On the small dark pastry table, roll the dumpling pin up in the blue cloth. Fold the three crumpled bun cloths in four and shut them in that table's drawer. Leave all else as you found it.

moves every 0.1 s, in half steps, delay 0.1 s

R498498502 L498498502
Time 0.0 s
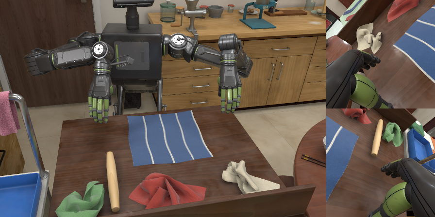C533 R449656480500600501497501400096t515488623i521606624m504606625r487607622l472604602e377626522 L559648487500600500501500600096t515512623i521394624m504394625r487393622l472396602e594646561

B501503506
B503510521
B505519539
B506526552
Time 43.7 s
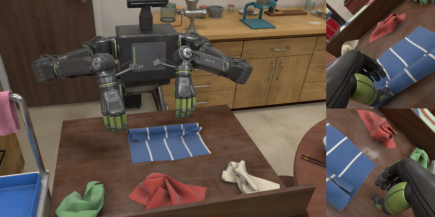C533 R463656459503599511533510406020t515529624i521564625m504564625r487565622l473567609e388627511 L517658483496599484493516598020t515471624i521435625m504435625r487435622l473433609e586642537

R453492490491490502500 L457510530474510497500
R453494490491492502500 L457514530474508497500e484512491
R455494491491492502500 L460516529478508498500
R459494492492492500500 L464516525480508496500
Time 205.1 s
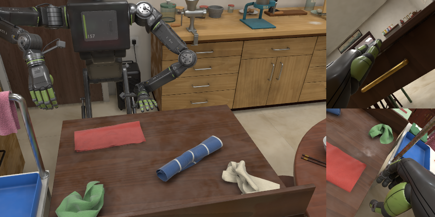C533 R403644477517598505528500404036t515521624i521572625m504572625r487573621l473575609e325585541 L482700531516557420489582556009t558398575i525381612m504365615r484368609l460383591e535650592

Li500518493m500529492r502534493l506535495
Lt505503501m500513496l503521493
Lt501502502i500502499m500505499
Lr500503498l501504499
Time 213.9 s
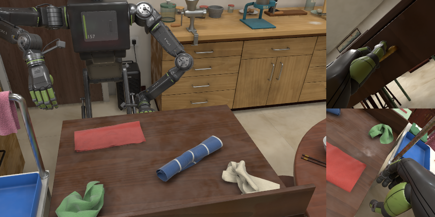C533 R403644477517598505528500404036t515521624i521572625m504572625r487573621l473575609e325585541 L484709523516558420490582557000t564404580i523419605m505416611r487421606l466402605e530654589

L496504522
L495502524
L496502522
hold
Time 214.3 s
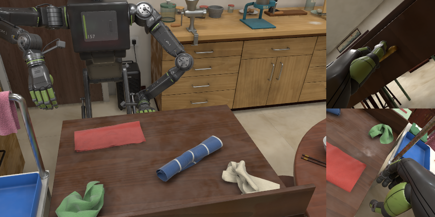C533 R403644477517598505528500404036t515521624i521572625m504572625r487573621l473575609e325585541 L484709525516558420490582557000t564404580i523419605m505416611r487421606l466402605e531654591

L498504512
hold
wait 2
L497502514
L496502520
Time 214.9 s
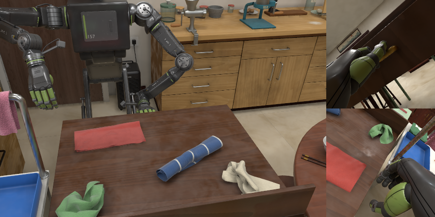C533 R403644477517598505528500404036t515521624i521572625m504572625r487573621l473575609e325585541 L483709526516558420490582557000t564404580i523419605m505416611r487421606l466402605e531654591

L495504525
L494504529
L493502533
L493502535
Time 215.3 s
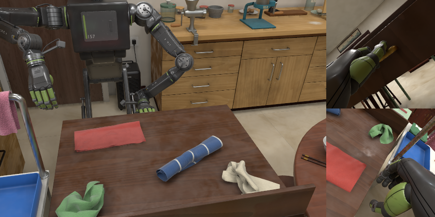C533 R403644477517598505528500404036t515521624i521572625m504572625r487573621l473575609e325585541 L483709529516558420490582557000t564404580i523419605m505416611r487421606l466402605e531655592

L493504535
L493504535
L493502535
L493502535
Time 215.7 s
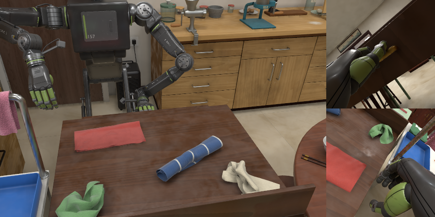C533 R403644477517598505528500404036t515521624i521572625m504572625r487573621l473575609e325585541 L482710534516558420490582557000t564404580i523419605m505416611r487421606l466402605e531656595

L493504535
L493504535
L493504535
L492504537
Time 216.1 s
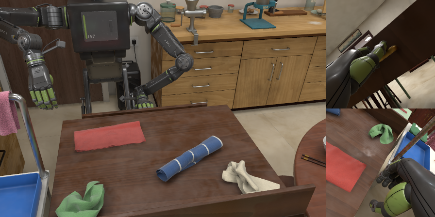C533 R403644477517598505528500404036t515521624i521572625m504572625r487573621l473575609e325585541 L481710540516558420490582557000t564404580i523419605m505416611r487421606l466402605e531657597

L493502537
L493502535
L491504535
L491504535
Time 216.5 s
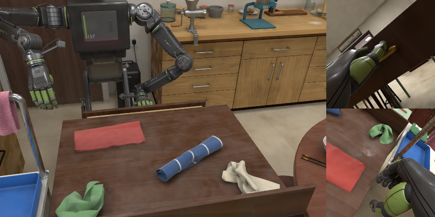C533 R403644477517598505528500404036t515521624i521572625m504572625r487573621l473575609e325585541 L480710546516558420490582557000t564404580i523419605m505416611r487421606l466402605e531659600

L493502535
L493502535
L491504535
L491504535
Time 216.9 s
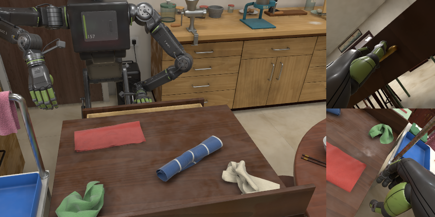C533 R403644477517598505528500404036t515521624i521572625m504572625r487573621l473575609e325585541 L479710551516558420490582557000t564404580i523418605m505416611r487421606l466402605e531660602

L491504537
L493502537
L493502535
L491504535
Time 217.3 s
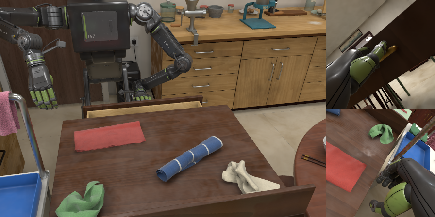C533 R403644477517598505528500404036t515521624i521572625m504572625r487573621l473575609e325585541 L477710557516558420490582557000t564404580i523418605m505416611r487421606l466401605e530661605

L491504535
L493502535
L491502533
L492502529
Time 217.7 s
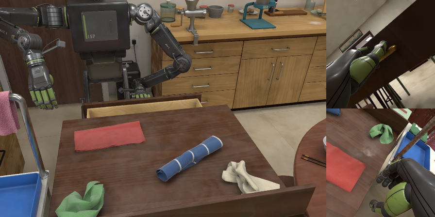C533 R403644477517598505528500404036t515521624i521572625m504572625r487573621l473575609e325585541 L476710563516558420490582557000t564404580i523418605m505416611r487421606l466401605e530663608

L493502525
L494502519
hold
hold
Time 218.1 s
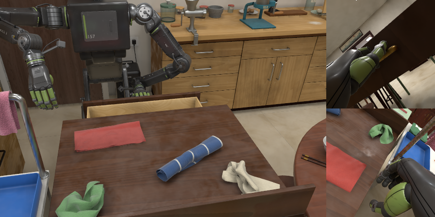C533 R403644477517598505528500404036t515521624i521572625m504572625r487573621l473575609e325585541 L476710566516558420490582557000t564404580i523418605m505416611r487421606l466401605e529664609

hold
L498496508
L498486508e505498513
L496474507497500504500e511496525
L496462507l500498499e514492529
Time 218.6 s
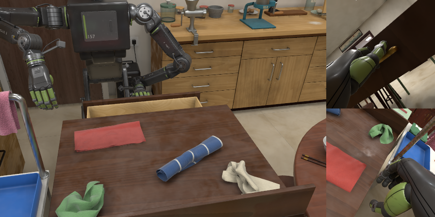C533 R403644477517598505528501404036t515521624i521572625m504572625r487573621l473575609e325585541 L476709567516558421490581558000t564404580i523419606m505416611r487421606l466404606e530663610

L499454506r500501499l499497499e516490530
L502452502e518488530
L502452498496500501500e516486530
L502452498e514486529
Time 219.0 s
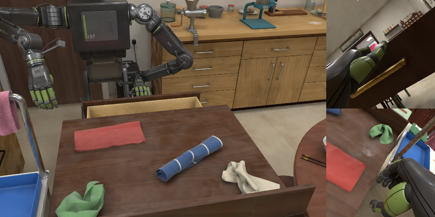C533 R403644477517598505528500404036t515521624i521572625m504572625r487573621l473575609e325585541 L475701567516558420488581557000t564404580i523419605m505416611r487422606l466404606e534661617

L501454496e515488527
L501454494498500500500e513488527
L503454495e511486525
L503454495e511486515
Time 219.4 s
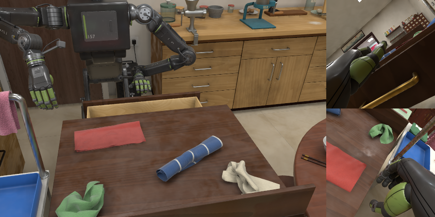C533 R403644477517598505528501404036t515521624i521572625m504572625r487573621l473575609e325585541 L476691566515557419488582556000t564404580i523419605m505416611r487422606l466403606e537658623

L502458492498500500500
L502462492
L501470494498500500500
L501478496
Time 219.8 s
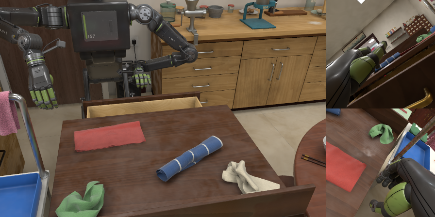C533 R403644477517598505528500404036t515521624i521572625m504572625r487573621l473575609e325585541 L476682565516556419488583555000t564404580i523419605m505416611r487422606l466403606e539656624

L500488498
hold
hold
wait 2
L500500502
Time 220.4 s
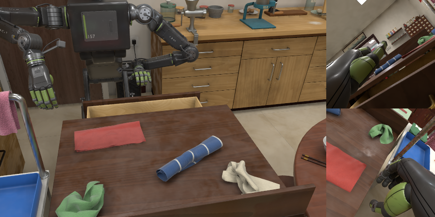C533 R403644477517598505528500404036t515521624i521572625m504572625r487573621l473575609e325585541 L476679564516556419488583555000t564404580i523419605m505416611r487422606l466403606e540655624

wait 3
Lt503502501i500499502
Lt512521513i499495511m500497503r500499502
Lt507552533i499484518m499491509r500493508l501498499
Lt479579542i498479516m499484512r500482513l504496498
Lt444585530i499483507m499484510r501479512l505494497
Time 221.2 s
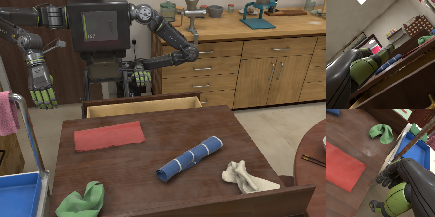C533 R403644477517598505528500404036t515521624i521572625m504572625r487573621l473575609e325585541 L476679564516556419488583555000t575425594i522411617m505411616r487419609l466403606e540655624

Lt451557512i499496501m500491504r501483507l505494497
Li500499500m500495502
Lt489512497r500496501
Lt491506498m500498500r500497500
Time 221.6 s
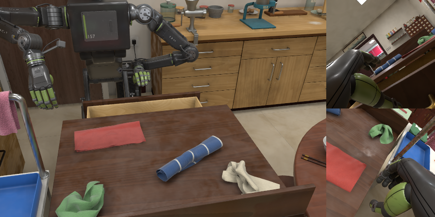C533 R403644477517598505528500404036t515521624i521572625m504572625r487573621l473575609e325585541 L476679564516556419488583555096t524507625i521396625m504396625r488396622l471397602e540655624

hold
hold
Lt499500500
L500498498t500489502i500508501m500506500r500506500l500504503
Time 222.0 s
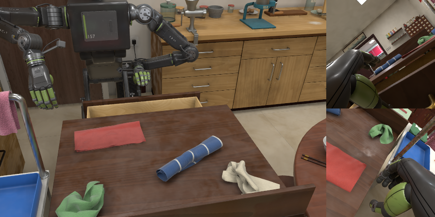C533 R403644477517598505528500404036t515521624i521572625m504572625r487573621l473575609e325585541 L476679564516556419488583555096t515512623i521394624m504394625r488393622l472396602e540655624

L503496484t500484502i500515501m500512500r500512500l500508505
L507492467m500512500r500511500
L511486447502500500500t500496500i500504500m500505500r500510500l501507503
L514482431504500501500t500498499i500501500m500505500r500504500l500502501
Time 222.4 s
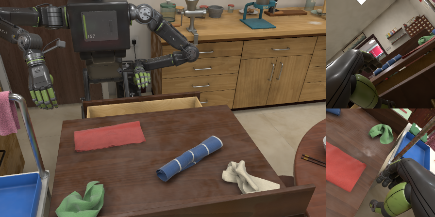C533 R403644477517598505528500404036t515521624i521572625m504572625r487573621l473575609e325585541 L477678559516556419488583555075t515497625i521409625m504406625r488405622l472403606e540654623

L514478419504500501500t500495500i500504500m500502500r500503500l500503501e511482457
L515476413504500499500t501490501i500505500r500505500l500506502e509480453
L517472407502500498500e507480455
L516472411502500500500e506482458
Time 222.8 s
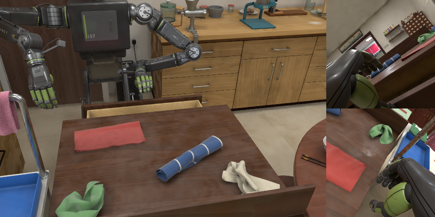C533 R403643477517598505528500404036t515521624i521572625m504572625r487573621l473575609e325585541 L480675543515560421488580559078t515504624i521412625m504408625r488411622l472409608e542651615

L512470419506502501500
L511470425512504500500t501488501i500501500m500501500r500501500l500501500
L508468430518506500500t500490500m500502500r500496500l500496499
L503468435524510501500t499504499i500497500l501498500
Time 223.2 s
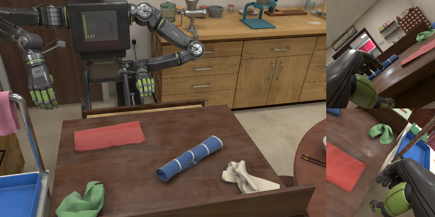C533 R403644477517598505528500404036t515521624i521572625m504572625r487573621l473575609e325585541 L482669526513566426489575565066t516492625i521413625m504408625r488413622l472412609e544646607

L498464438528512504500i500496500m500501500e509454453
L493462442528512504500l500499500e506452448
L491464445528512502500t500502500
L488470447530512502500
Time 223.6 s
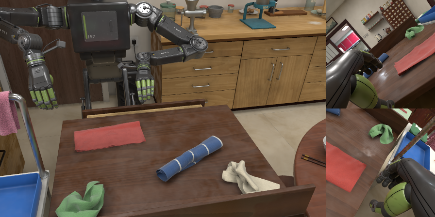C533 R403644477517598505528500404036t515521624i521572625m504572625r487573621l473575609e325585541 L481662513506580440494560580072t514496624i521410625m504410625r488409622l473408608e546637597

L486474450530510504500
L485478454528512504500
L486484460525516499500
L485488464519518496500
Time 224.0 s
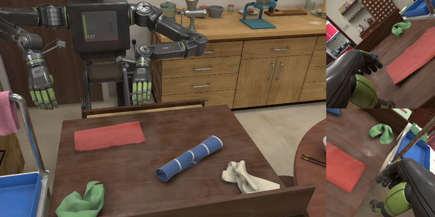C533 R403644477517598505528500404036t515521624i521572625m504572625r487573621l473575609e325585541 L478658503500591458501542591072t515497624i521410625m504410625r488409622l473408608e544629587

L482492468515522495500
L482494468514526493500
L480494469512528490500
L479496471510528490500
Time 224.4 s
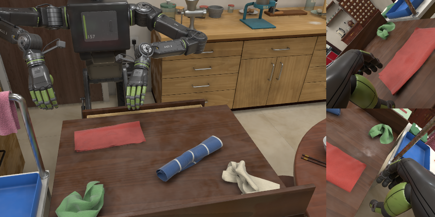C533 R403644477517598505528500404036t515521624i521572625m504572625r487573621l473575609e325585541 L474657496499595470519530594072t515497624i521410625m504410625r488409622l473408608e542624580

L479496473510526492500e482470468
L477494475512526492500
L477494475512526490500
L476496477512528490500
